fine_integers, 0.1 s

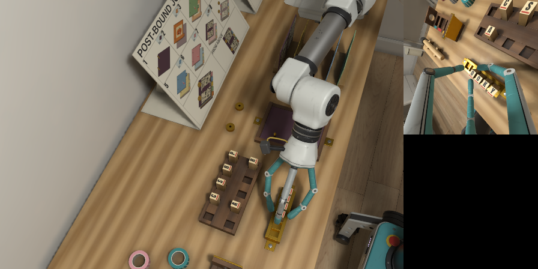R 432 191 53, -5 61 -79, 7 -79 -61, 38, tips 0 -25 200, 22 12 200, -22 13 200. Camera 374 518 966, 31 -41 -86, -87 -48 -8
43154,19109,5299,-24868,-1086,371,3799,0,-2535,19968,2192,1248,19973,-2220,1276,19977

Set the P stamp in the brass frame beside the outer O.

43156,19109,5299,-24851,-1103,375,3931,0,-2536,19954,2193,1272,19997,-2297,1312,19983
